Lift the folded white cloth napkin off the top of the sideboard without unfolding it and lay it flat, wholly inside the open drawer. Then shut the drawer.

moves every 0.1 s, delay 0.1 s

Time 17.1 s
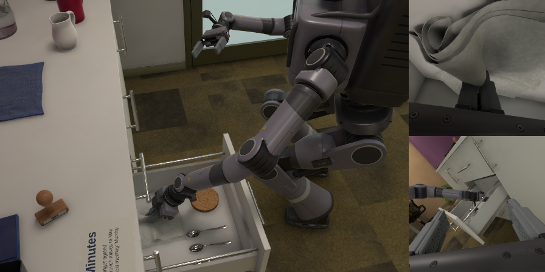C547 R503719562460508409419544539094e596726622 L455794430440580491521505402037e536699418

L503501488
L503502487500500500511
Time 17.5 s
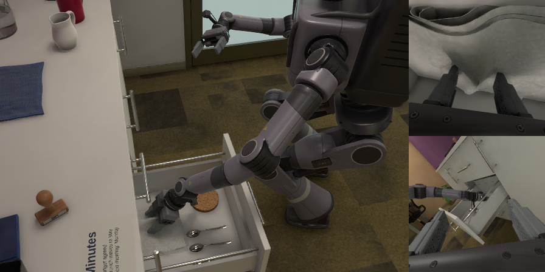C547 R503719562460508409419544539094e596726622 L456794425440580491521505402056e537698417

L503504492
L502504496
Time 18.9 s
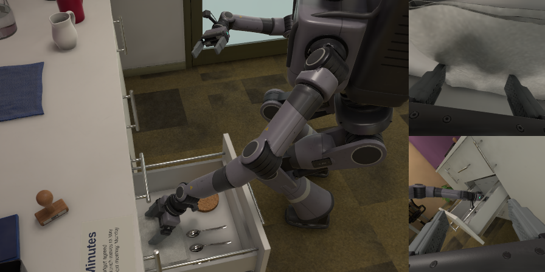C547 R503719562460508409419544539094e596726622 L457794421441580490521504402094e538697416

L507483501500499499500
L511471501
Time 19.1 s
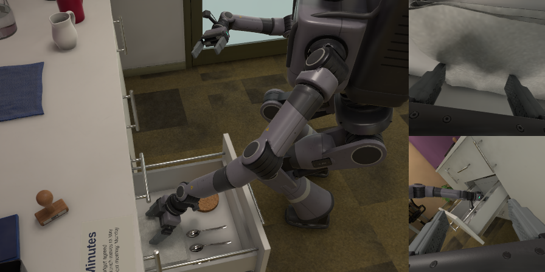C547 R503719562460508409419544539094e596726622 L459789421442580489522503402094e539695413

L515465501499500499500
L522463498499500498500
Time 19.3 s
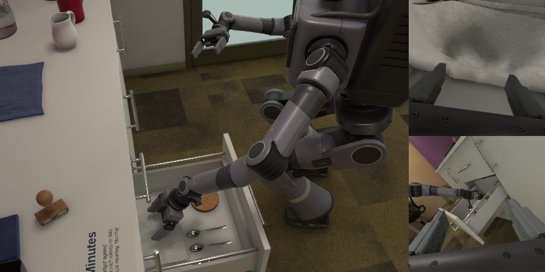C547 R503719562460508409419544539094e596726622 L462781421442581489522502402094e542689408

L528464498500500496500
L534466496500500495500
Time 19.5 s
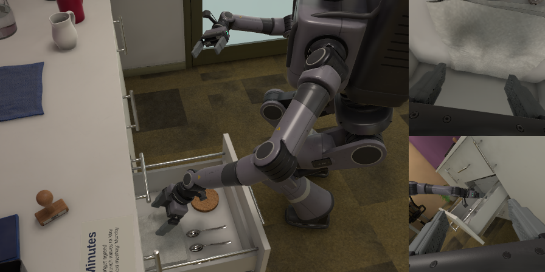C547 R503719562460508409419544539094e596726622 L468774421445582489522501402094e546683402

L536466496499500495500
L538466495499500495500
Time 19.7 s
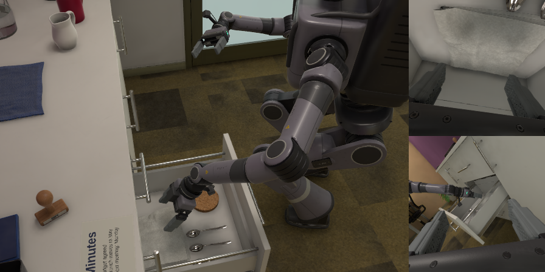C547 R503719562460508409419544539094e596726622 L476767420447584488522499402094e552676398

L538466495500500494500
L537467495500500494500
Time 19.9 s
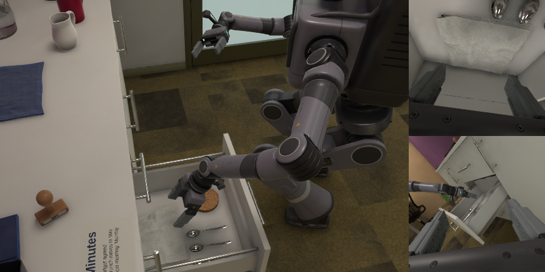C547 R503719562460508409419544539094e596726622 L484760419451586488521498402094e558670394

L535468496499500495500
L532471496499500496500
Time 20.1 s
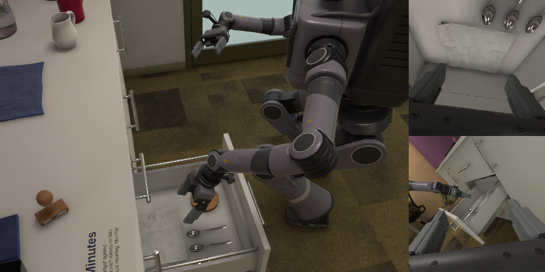C547 R503719562460508409419544539094e596726622 L490754418453588487521497402094e564664392

L526476497500500496500
L515486498
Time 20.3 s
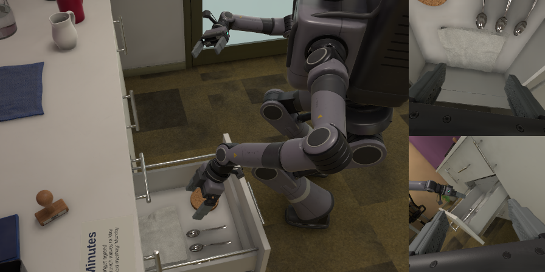C547 R503719562460508409419544539094e596726622 L496748417456589487521496402094e569659391

L505495499
hold
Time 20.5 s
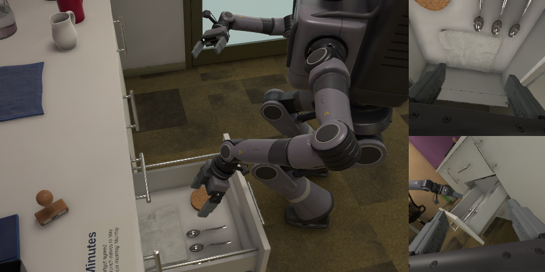C547 R503719562460508409419544539094e596726622 L497748417456589487521496402094e571658391

L500501500
L502501500
L514498498
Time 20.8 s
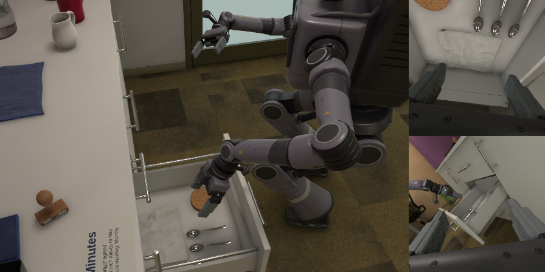C547 R503719562460508409419544539094e596726622 L497748417456589487521496402094e571658391

L528494495e522486499
L542491493e534478500
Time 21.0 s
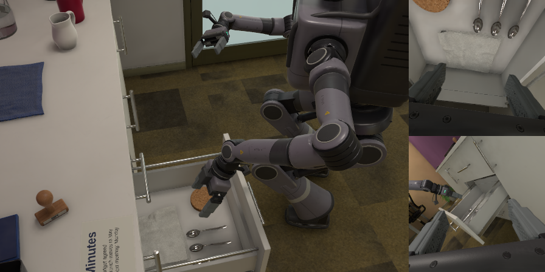C547 R503719562460508409419544539094e596726622 L503747416456589487521496402094e575655390

L550489493e541472503
L555488492501500500500
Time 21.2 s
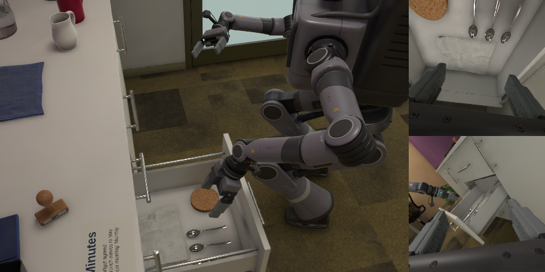C547 R503719562460508409419544539094e596726622 L510745415456589487521496402094e584649391

L556488492501500501500
L556489492501500501500
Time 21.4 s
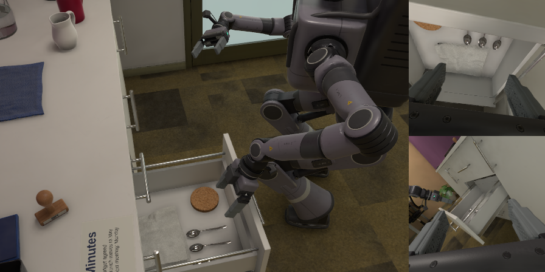C547 R503719562460508409419544539094e596726622 L522742413456589487521497402094e594642393

L555491492
L551501492501500501500
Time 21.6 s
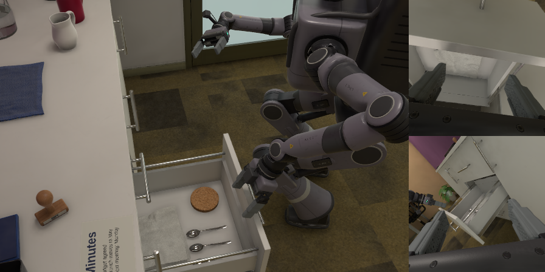C547 R503719562460508409419544539094e596726622 L533740411455588488521497402094e604636398

L545515494
L531531498502500502500
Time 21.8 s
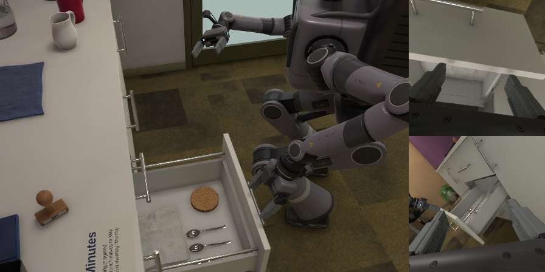C547 R503719562460508408419544539094e596726622 L546742409454588488521498402094e613636401

L515540500
L496535499501500501500
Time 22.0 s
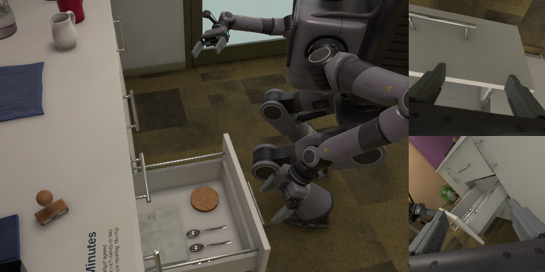C547 R503719562460508409419544539094e596726622 L549750409452587489521500402094e618645401

L482523496
L472512493500500500500
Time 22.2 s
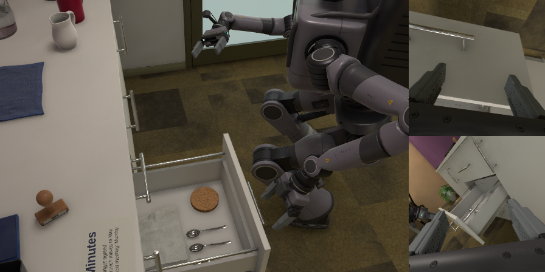C547 R503719562460508409419544539094e596726622 L546755408452587490521500402094e615651398

L467506492499500501500
L465501492
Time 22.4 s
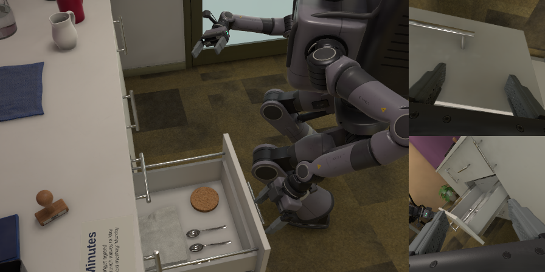C547 R503719562460508409419544539094e596726622 L542756407452587490521500402094e612652396

L499502499500500500500
L499501500
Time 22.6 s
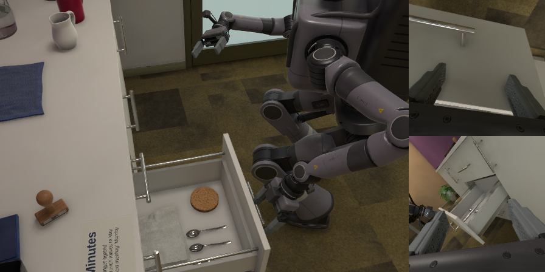C547 R503719562460508409419544539094e596726622 L542756407452587489521500402094e611653396

hold
hold
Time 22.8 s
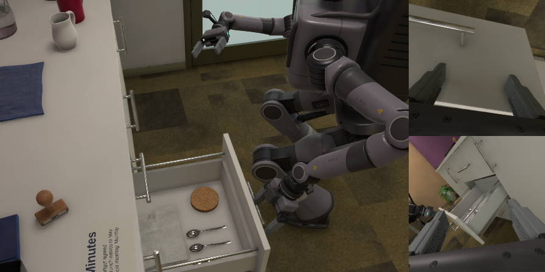C547 R503719562460508409419544539094e596726622 L542756407452587489521500402094e611653396

hold
L499500500
L497500499
L495500498
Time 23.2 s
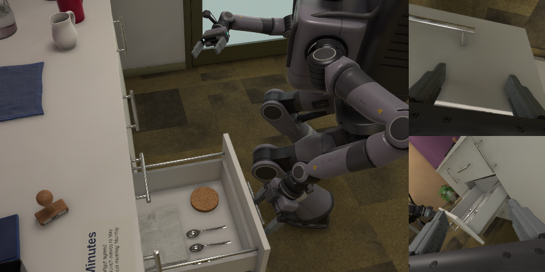C547 R503719562460508409419544539094e596726622 L542756407452587489522500402094e611653396

L492500498
L490500497
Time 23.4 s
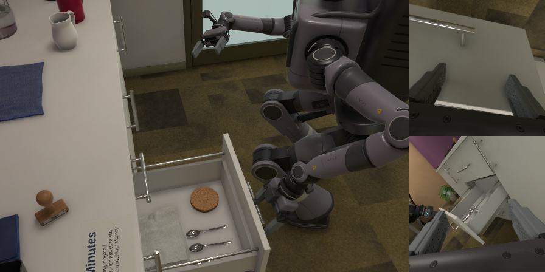C547 R503719562460508409419544539094e596726622 L542756407453587489522500402094e610653396

L489500497
L490500497
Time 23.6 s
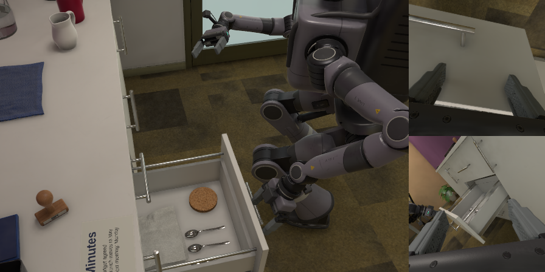C547 R503719562460508409419544539094e596726622 L540756407453587489522500402094e609653395

L490500497
L491500497
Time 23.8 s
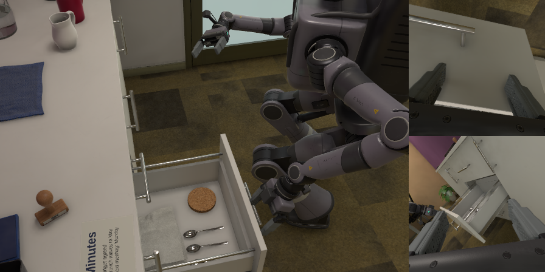C547 R503719562460508409419544539094e596726622 L539756407453587489522500402094e608653395

L492500498
hold
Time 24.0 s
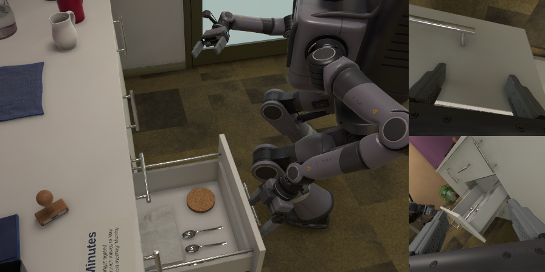C547 R503719562460508409419544539094e596726622 L538756406453587489522500402094e607653395

hold
hold
L491500497
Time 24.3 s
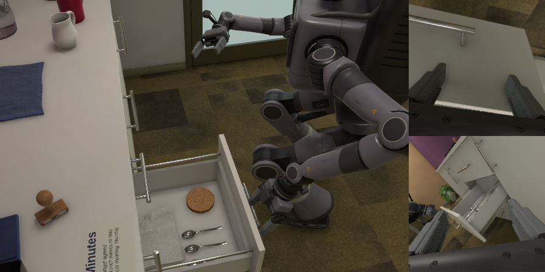C547 R503719562460508409419544539094e596726622 L538756406453587489522500402094e607653394

L485500496500501502500
L478500494
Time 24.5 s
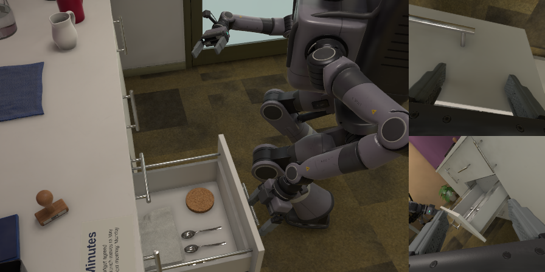C547 R503719562460508409419544539094e596726622 L537756406452587490522500402093e605653394

L473500493499501503500
L467500492499501503500
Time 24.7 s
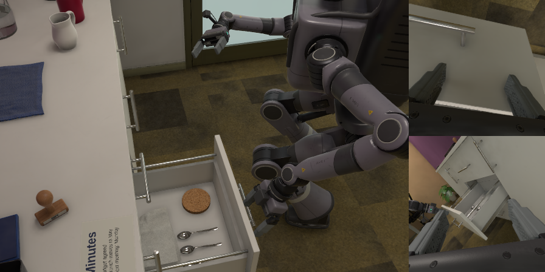C547 R503719562460508409419544539094e596726622 L531756405451587489522500402093e602654393

L461500490499501504500
L454499489499501504500
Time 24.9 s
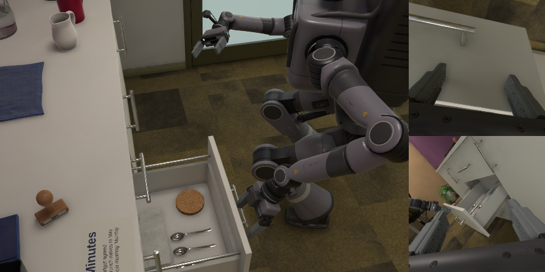C547 R503719562460508409419544539094e596726622 L525756404450586489522500402093e597655392

L450499487499501504500
L445499486498501504500
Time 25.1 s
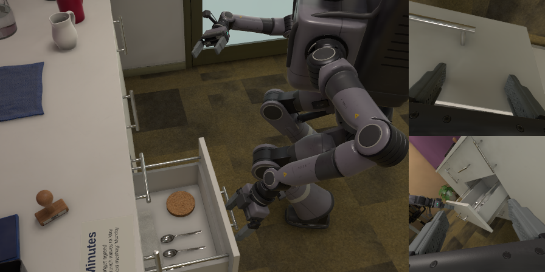C547 R503719562460508409419544539094e596726622 L513757401448585489522501402093e590657390

L443498485498501505500
L442498485498501505500
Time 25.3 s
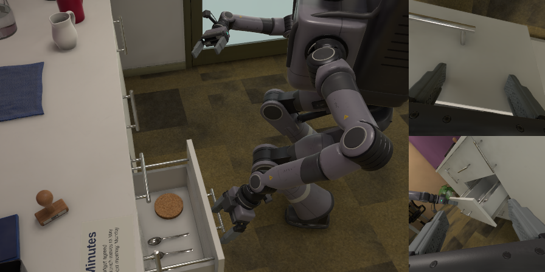C547 R503719562460508409419544539094e596726622 L502757399446583489522501402093e582659390

L442497485498501505500
L441497484497501505500
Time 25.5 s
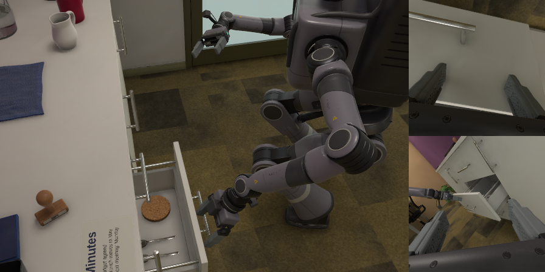C547 R503719562460508409419544539094e596726622 L494757397445583489522501402093e575661390

L442497484497501505500
L445496485497501505500
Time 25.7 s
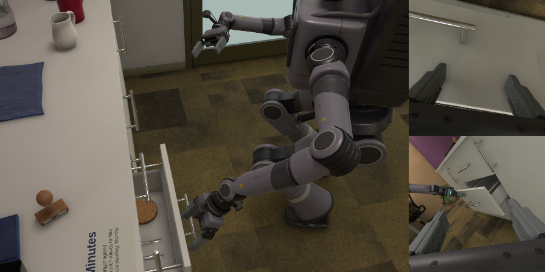C547 R503719562460508409419544539094e596726622 L480757395442581488521501402093e567664391

L452496486497501505500
L458495488
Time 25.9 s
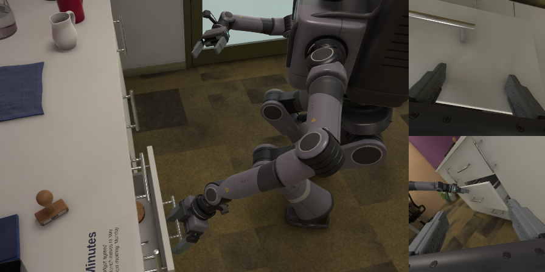C547 R503719562460508409419544539094e596726622 L472757393441580488521501402093e561666393

L464495489498501503500
L470495490
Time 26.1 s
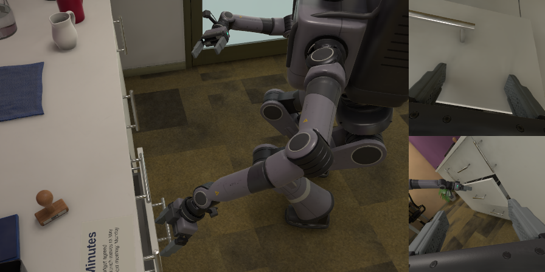C547 R503719562460508409419544539094e596726622 L467757392441580488521501402093e557668395

L476495491
L481495493
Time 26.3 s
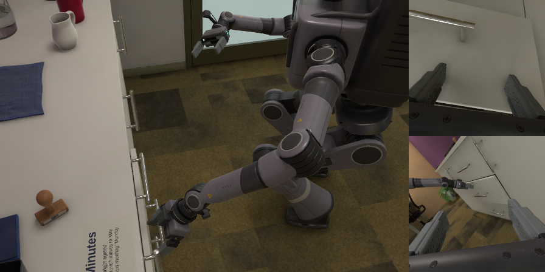C547 R503719562460508409419544539094e596726622 L462757391440579488521501402093e554669396

L485495494
L488497495498501502500e491499504
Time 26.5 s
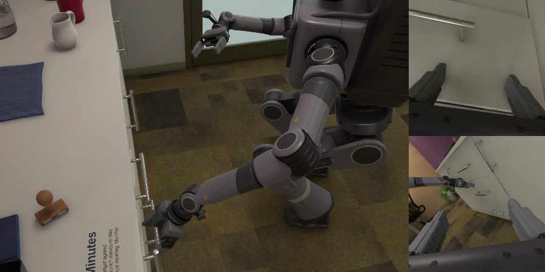C547 R503719562460508409419544539094e596726622 L460756390440579488521501402093e552670397

L490498496
hold
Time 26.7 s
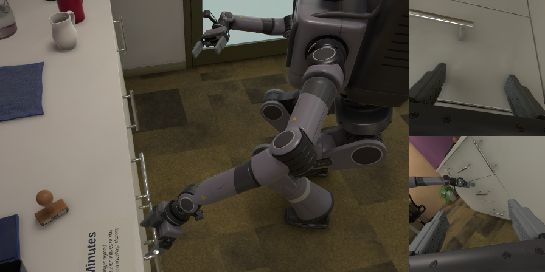C547 R503719562460508409419544539094e596726622 L460756390440579487522501402093e551669397

L491497497
hold
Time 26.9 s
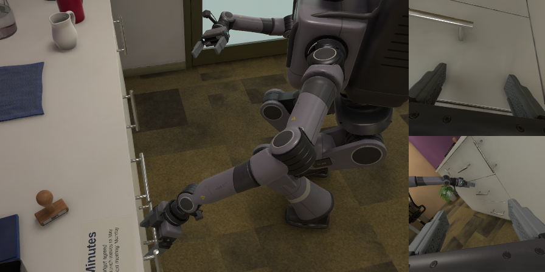C547 R503719562460508409419544539094e596726622 L460756390441580487522501402093e551669397

hold
L504494500499501501500
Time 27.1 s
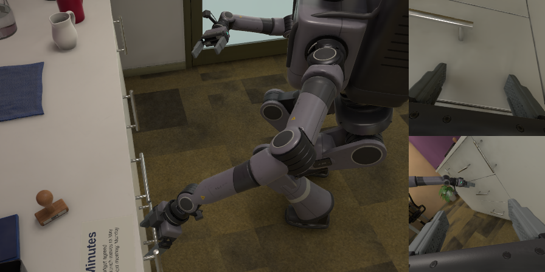C547 R503719562460508409419544539094e596726622 L460756390441580487522501402093e551669397

L518490503500501499500
L538487508500501495500
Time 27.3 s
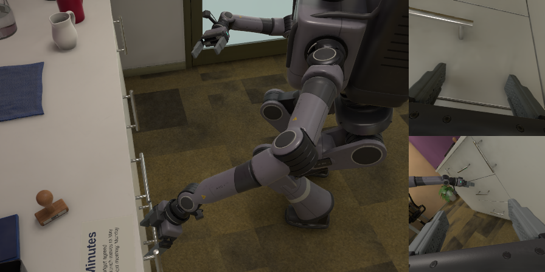C547 R503719562460508409419544539094e596726622 L463754390441580488521501402094e554668395

L546486510501501494500
L540487509501501495500
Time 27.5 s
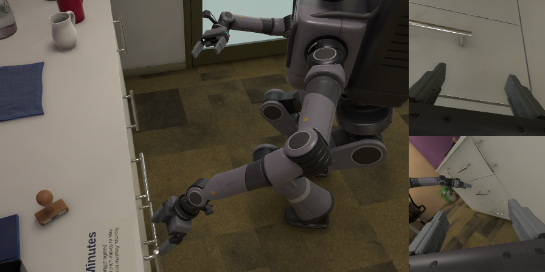C547 R503719562460508409419544539094e596726622 L473751392445583488521500402094e563665392

L528492507501501496500
L515496504
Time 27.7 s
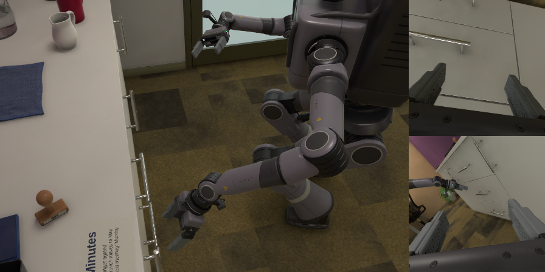C547 R503719562460508409419544539094e596726622 L480749394448584489520500402094e568664391

L506499502500500499500
hold
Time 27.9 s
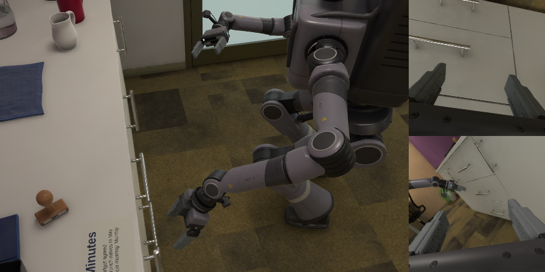C547 R503719562460508409419544539094e596726622 L480749394448585489520500402094e570663391

hold
hold
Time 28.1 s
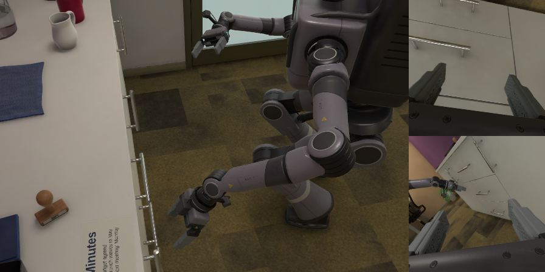C547 R503719562460508409419544539094e596726622 L480749394448585489520500402094e569663391

L500500500
hold
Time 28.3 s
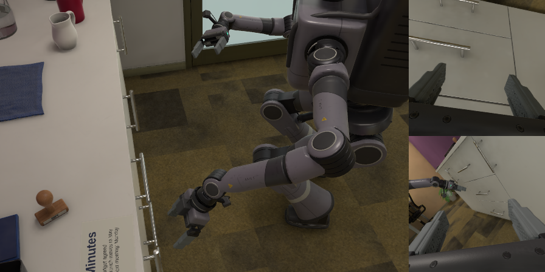C547 R503719562460508409419544539094e596726622 L480749394448585489520500402094e569663391

hold
hold
